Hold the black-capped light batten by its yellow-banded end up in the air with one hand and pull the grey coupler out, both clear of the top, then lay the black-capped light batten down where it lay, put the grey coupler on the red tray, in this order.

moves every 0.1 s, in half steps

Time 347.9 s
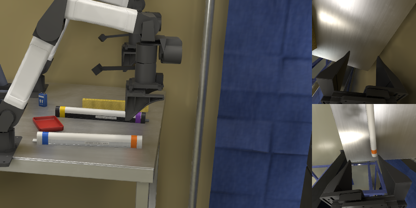C516 R485608583497600500493500600075 L475610731497600499493500600075

hold
L496500493
L489500478500500500496
L474500454500502500500
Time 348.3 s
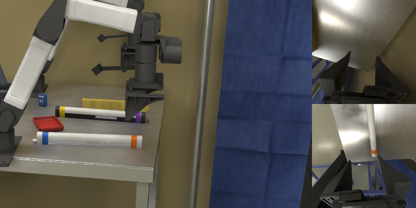C516 R485608583497600500493500600075 L473610728497600499493501600071

L458498427500504498500
L448496407502506498500
L442496398502504498496
L439498394500504498500
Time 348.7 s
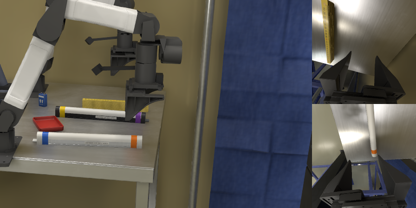C516 R485608583497600500493500600075 L463610710498600500497500600067

L438500397500504500500
L439500396500504500500
L439500392502504498495
L437504395502504498500
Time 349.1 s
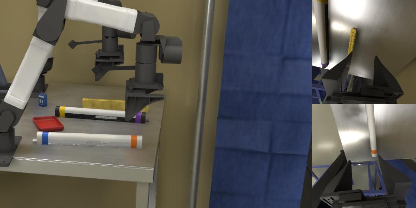C516 R485608583497600500493500600075 L452610689499600500500500600062

L437512395500504500500
L437522395500504500500
L438528397502504500500
L438534397502504500500
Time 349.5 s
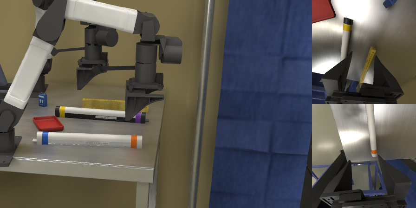C516 R485608583497600500493500600075 L440614668500600499503501600062

L438534399502506500500
L449528411
L463518432
L479510457
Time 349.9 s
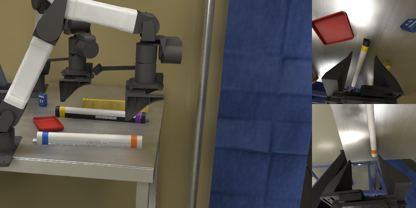C516 R485608583497600500493500600075 L431619653500600500506500600062

L492506479
hold
hold
L504504499500502498500
L507514503502504500500
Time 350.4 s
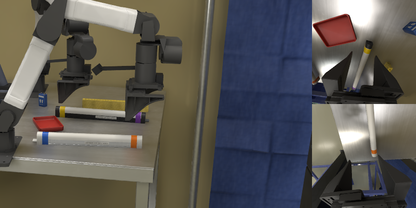C516 R485608583497600500493500600075 L430619651500600499506501600062

L510530508504508501490
L513552512505510503500
L515566511505508503489
L510560508
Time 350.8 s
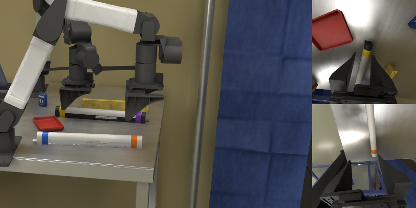C516 R485608583497600500493500600075 L432627652498600502512499599045

L505544505
L503524504
hold
hold
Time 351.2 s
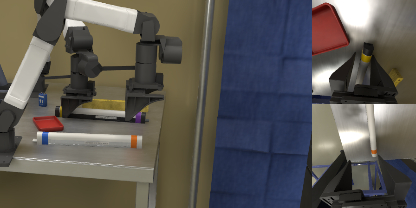C516 R485608583497600500493500600075 L433633653498600502512498599045

L501504504502500500460
L501504504502500500460
L501504504500500502466
hold
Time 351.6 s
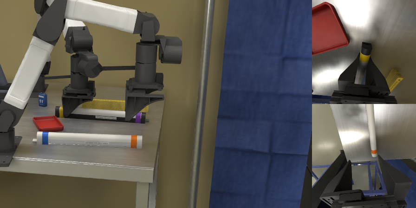C516 R485608583497600500493500600075 L433633653499600502512498599022

hold
hold
R497498505502496500496 L498490502500500500500
R492494512504488497493 L498470502500500498500
R484488522505478495500 L503438504498500490500
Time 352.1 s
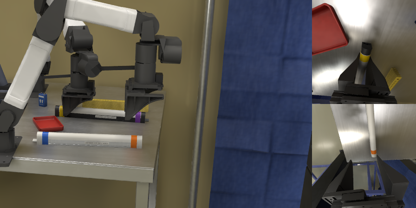C516 R485608584497600501490499599068 L432631653498600503513497599022

R479480535509468492496 L511410502492504479500
R475474546512460489500 L514398509488512472500
R470470551514452487496 L517402523485522468500
R468470554514450487500 L521430543488534474500
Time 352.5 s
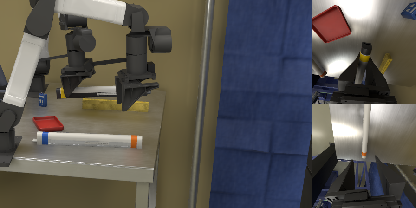C516 R480603592503600508464493593060 L435614656513599496520501598022

R468472554514450487500 L522462557492544483500
R468472554514450487500 L525486568496550491500
R464470554514448487500 L528494574499552494500
R464470554514450489500 L529494572497552496500
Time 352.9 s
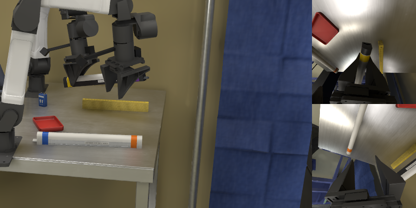C516 R474598602507598519435490575060 L439610669517598488550502587022

R465470556514450489500 L529494570497554496500
R465472556514450487500 L529494570497554496500
R464472554514448487500 L526496568498554498500
R464472552512448487500 L526496568498554498500
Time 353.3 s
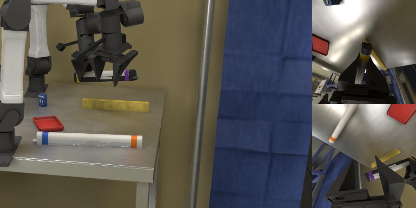C516 R468592613506595531412490547060 L444610683511598482577502563022

R464472554512450489500 L527496570498554498500
R464470554514450489500 L525496570496554499500
R466470554516450487500 L527496570496554499500
R468472552514454487500 L524496566498552498500
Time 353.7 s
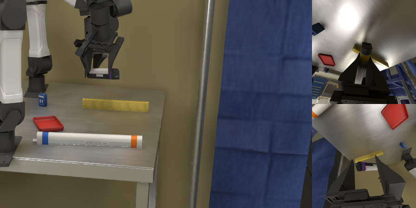C516 R462588622502592539402494519060 L448610695505598479593503535022

R473478547510462490500 L523496561497548496500
R480492541507474492500 L518496547495538497500
R487504535505484495500 L515494534496528499500
R492510528 L510494518498516498500
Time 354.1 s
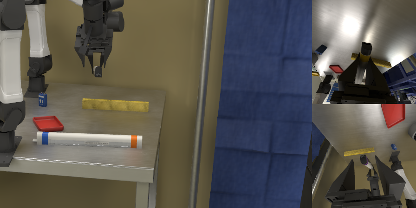C516 R457586631498589545400500495060 L452610708498598479600503505022

R495512517 L507496505498508498500
R498510509
hold
hold
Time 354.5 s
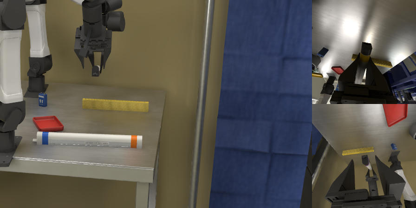C516 R456587634498589545400500494060 L452610709497598479600503501022

R500510508500498502490
R501520516502496502480
R501534526504494501500
R503542532504494501500
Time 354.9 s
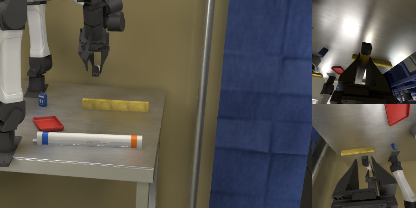C516 R457590636496588547400500492040 L452610709497598479600503501022

R502540530503494504500
R503530522502496502500
R500516512502498502500
hold
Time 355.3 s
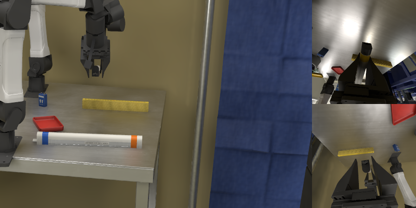C516 R457596641494588548401499489040 L452610709497598479600503501022

hold
hold
R498504502500500500460
hold
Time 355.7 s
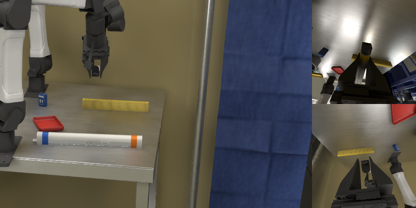C516 R457596641494587548401499489018 L452610709497598479600503501022

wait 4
R498504482492502502500 L497498515504498501500
R497506464484504503500 L490500533513496505500
R491510445477506505500 L482502551522496508500
R486512423466510505500 L474500569533494511500
R484512405458512507500 L467500589542494514500
R480514386451514508500 L460498604551492518500
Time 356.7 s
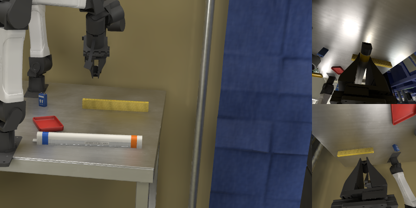C516 R458597639494588546401499490015 L452610710497598481600503502022

R477512370445516509500 L453496618557492521500
R473512361441518510500 L449494627562492522500
R473508369447516509500 L450492621559492520500
R479500427468506505500 L470490561533498513500
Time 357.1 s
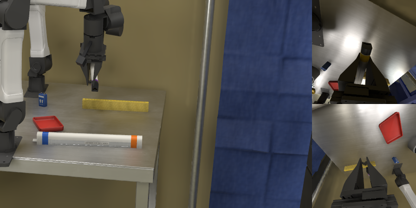C516 R455598622494597524400494499015 L445609725488599506599511508022

L489492525
hold
hold
hold
R491498496 L501498494499496496500
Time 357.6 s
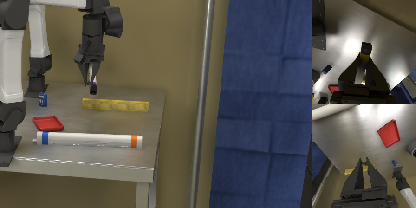C516 R454598620493598520400493499015 L444609727486599510599513508022

R483500495502498500500 L498498482498490490500
R468504494506496499500 L495500458494478483500
R456510495508492498500 L492500434494468479500
R442518498512490498500 L488500415494458481500
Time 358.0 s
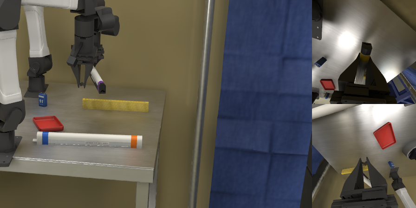C516 R449599620493597523400494496015 L444609720494600506598504521022

R436524497514490499500 L486500403497450484500
R432530498516490499500 L483502397498446490500
R432532498516488497500 L485506397499446494500
R431534500516488497500 L487510397498446498500
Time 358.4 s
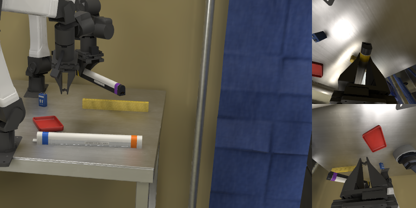C516 R436605619493594532401496488015 L440610701500600505585498553022

R434534499514490497500 L487514399498446498500
R441536500514492499500 L486516395500446498500
R453534500510492500500 L486516395500448498500
R469530500508494498500 L488516392498448498500
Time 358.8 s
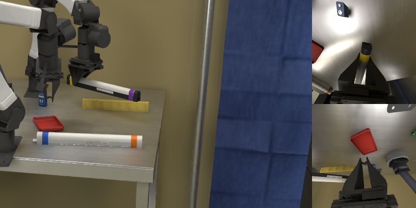C516 R424612619491591541402499481015 L437613679498600505556497582022

R482524500 L488516394498446498500
R492516500 L487516399498448498500
R496508501 L488518402498450498500
R498504500 L491532416500460498500
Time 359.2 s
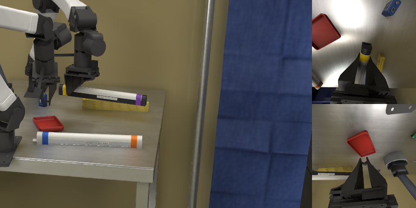C516 R422615619491590542402500480015 L434616663497600503528498596022

L494550434500468498500
L495566458498480498500
L499570478498490498500
L500556490
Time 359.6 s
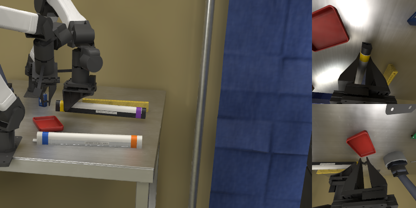C516 R422615619491590542402500480015 L433629654497600503513498599022

L501538494
L499524496
L500516498500500500529
hold
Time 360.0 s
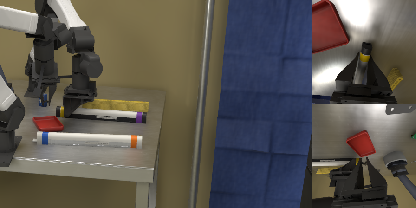C516 R422615619491590542402500480015 L434633653498600501512499599028

hold
hold
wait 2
L495488503
L495466503
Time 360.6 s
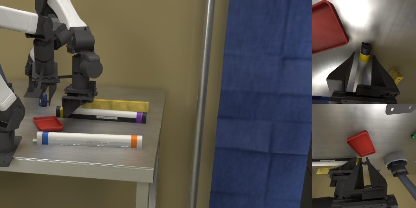C516 R422615619491590542402500480015 L433632653497600503512498599051

L496434503
R500504500 L500412508498500498512
R501516504 L497412535498500498500
R501532506498500498500 L494432571498500500518
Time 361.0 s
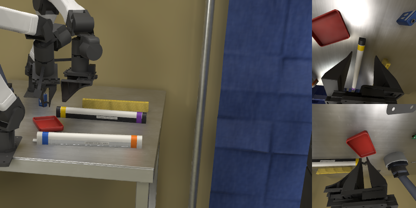C516 R422616620491590542402500480015 L433617658497600503512498599073

R500558510494502499500 L494462599
R499574513492502500500 L492486608500500500500
R500566510 L489498586
R499548504 L491498557
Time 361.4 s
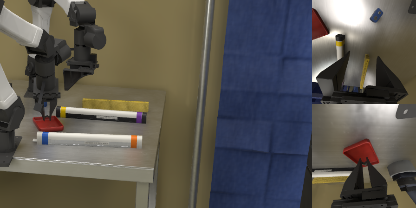C516 R422629622492592538402499481015 L432614676497600503512498599075

R500528500 L497498527
R500518498500500500517
R500510500
hold
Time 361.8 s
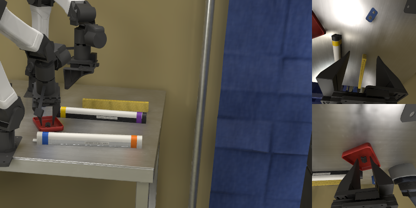C516 R422631622492592539402500481032 L431614678497600502512498599075

R500502498498500500500
R500502498
hold
hold
hold
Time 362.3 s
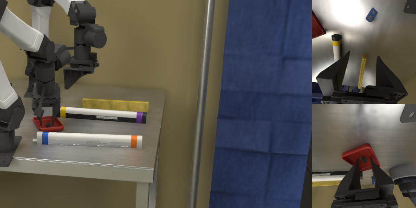C516 R422632622492592538402499481032 L431614678497600503512498599075

R500480500
R502458500500500500511
R504430497
R502414491502498500524
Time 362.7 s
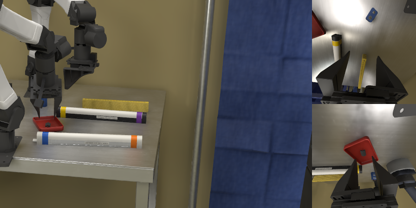C516 R422625621492592538402499481043 L431614678497600503512498599075

R503416467
R503438444500500500511
R499464439
R498484453
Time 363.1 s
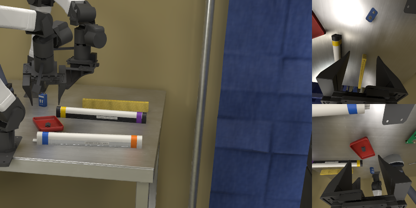C516 R423612613492592538402499480075 L431614678497600503512498599075

R501494473
hold
hold
hold
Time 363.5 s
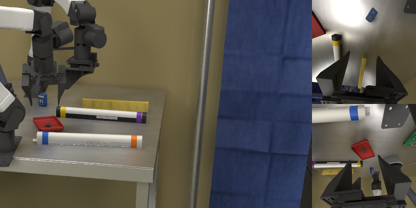C516 R423612609492592538402500480075 L431614678497600503512498599075

hold
hold
hold
hold
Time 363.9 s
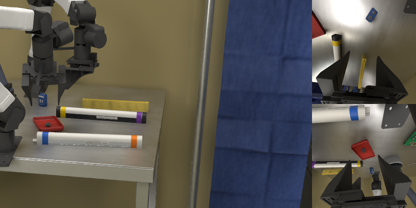C516 R423612609492592538402500480075 L431614678497600503512498599075

hold
hold
hold
hold
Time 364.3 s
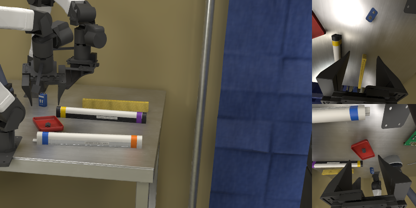C516 R423612609492592538402500480075 L431614678497600503512498599075

done
